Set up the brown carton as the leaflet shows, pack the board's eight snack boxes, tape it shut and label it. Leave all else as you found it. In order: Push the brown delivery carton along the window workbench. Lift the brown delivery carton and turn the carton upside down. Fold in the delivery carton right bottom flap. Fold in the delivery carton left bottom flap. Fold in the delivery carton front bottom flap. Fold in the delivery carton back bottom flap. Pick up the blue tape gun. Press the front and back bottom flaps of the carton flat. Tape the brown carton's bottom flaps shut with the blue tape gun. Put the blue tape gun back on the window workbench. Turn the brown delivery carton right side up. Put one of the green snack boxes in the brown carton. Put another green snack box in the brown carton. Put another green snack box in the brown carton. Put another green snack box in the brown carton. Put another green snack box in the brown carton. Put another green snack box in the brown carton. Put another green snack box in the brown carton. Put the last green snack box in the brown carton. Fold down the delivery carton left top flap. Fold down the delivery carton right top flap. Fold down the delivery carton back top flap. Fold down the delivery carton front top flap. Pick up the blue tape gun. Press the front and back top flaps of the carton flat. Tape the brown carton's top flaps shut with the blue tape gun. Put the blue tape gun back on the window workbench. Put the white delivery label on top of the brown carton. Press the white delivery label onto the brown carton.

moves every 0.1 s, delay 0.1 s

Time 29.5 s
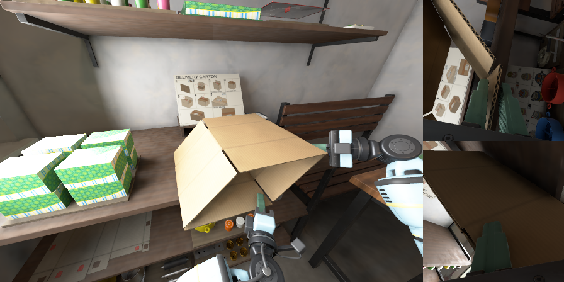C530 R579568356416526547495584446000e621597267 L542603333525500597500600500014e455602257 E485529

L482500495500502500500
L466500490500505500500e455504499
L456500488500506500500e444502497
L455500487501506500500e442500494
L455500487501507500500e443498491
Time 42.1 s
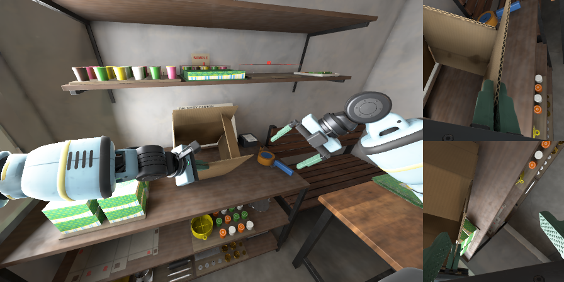C530 R562568348449581530569559458110e627572285 L496582351559554560524559423003e403534274 E485529

R493493498507491489500 L498475507488500495500e500507502
R492494498508490489500 L498477507487501494500e502511504
R492493498508490488500e494490510 L499477507486502494500e507509505
R492492498508490488500e496484509 L499478507486502495500e512506506
R492492498508490488500e497483507 L499481507486501494500e513505507
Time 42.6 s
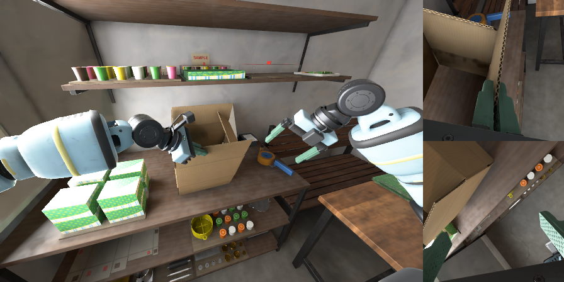C530 R558564346461586534585548478110e623569291 L495570355565562545528536411003e406536275 E485529

R492492499508489488500e497483507 L499485507487500494500e514505507
R492492499508489487500e496483507 L498487507488501494500e516504509
R492492498508490487500e496484507 L498491507487501494500e518505508
R492492498509490488500e496485506 L498495507488501494500e520505509
R491492498509489488500e495485506 L500498505492500496500
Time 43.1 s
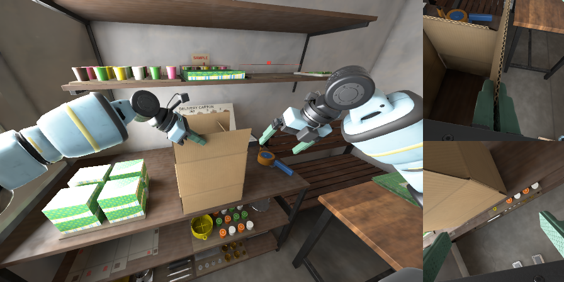C530 R553560346475588540596527502110e621560295 L494563358572564525527507404003e414539280 E485529

R491492499508489488500e493487507 L500501502
R491491499508490488500e493487507 L500503500
R492491499508490488500e494486505 L499505500
R495495499505493492500e496490503 L500508500
L500505500
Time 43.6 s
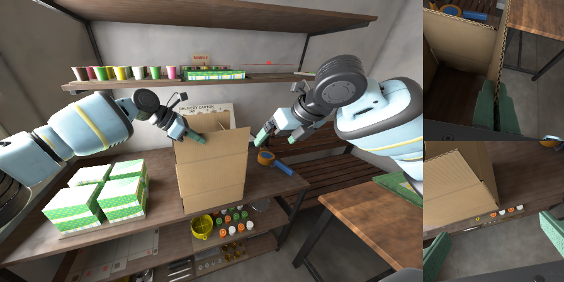C530 R549556345486585550597502524110e618552298 L494564359574564520527499404003e418540281 E485529

L501505500
R500500500
hold
hold
hold
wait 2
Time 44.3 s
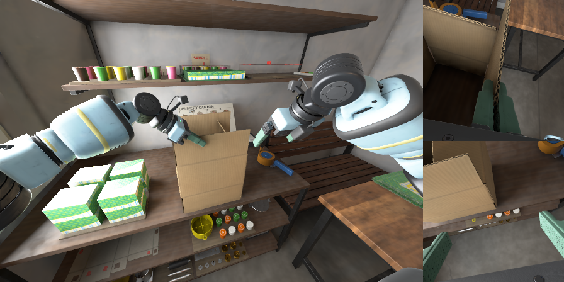C530 R548555345486585551597500526110e617551298 L494565359574564521527499404003e417541281 E485529

L499499499 B501500500
L499499498 B502499500
L499500498 B502498500
L499500497 B503498500
L499500496 B504498500
L498499495 B505497500
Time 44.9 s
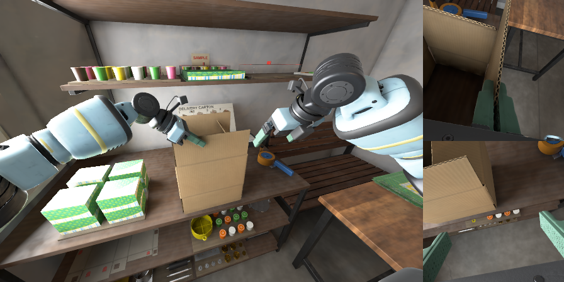C530 R548555345486585551597500526110e617551298 L494565358574564521527499404003e415541281 E485529

L497500495 B505496500
L498500494 B506496500
L499500493 B506496500
L498500492 B507495501
L497500491 B508495501
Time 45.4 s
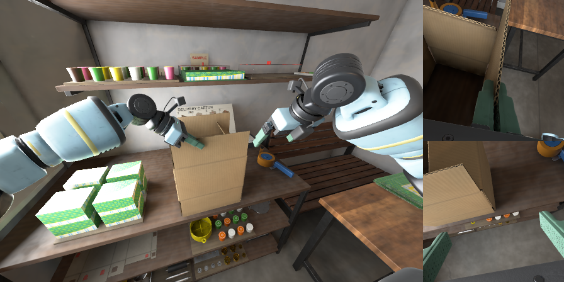C530 R548555345486585551597500526110e617551298 L493565355574564521528499404003e411541279 E485529

L497500491 B509495500
L497500490 B509494500
L496500490 B509493500
L496500489 B510493500
L496500488 B511493500
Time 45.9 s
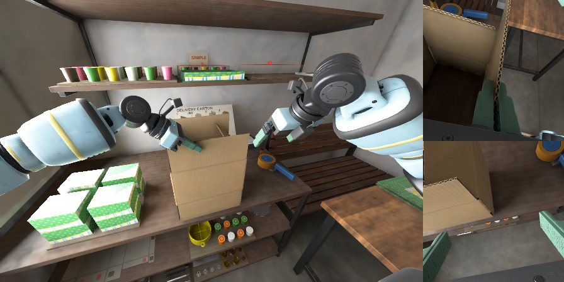C530 R548555345486585551597500526110e618551298 L491565350574564521528499404003e406541276 E485529

L496499488e489497494 B511493501
L496500488500501499500e489496493 B511493501
L496500487e489499494 B512492500
L496500486e488500493 B513491500
L496499486 B513491500
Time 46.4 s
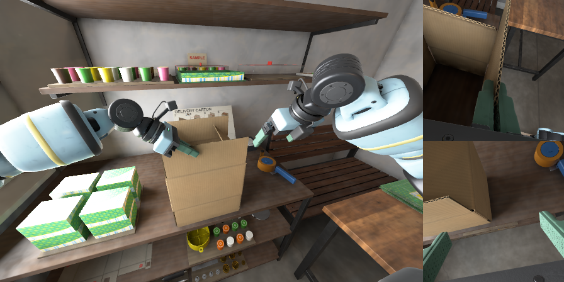C530 R548555345486585551597500526110e618551298 L489565343574564520527499404003e400539273 E485529

L495499486 B513492500
L495500485 B513492500
L495500484 B513491501
L495500484 B514490501
L496500485 B514490501
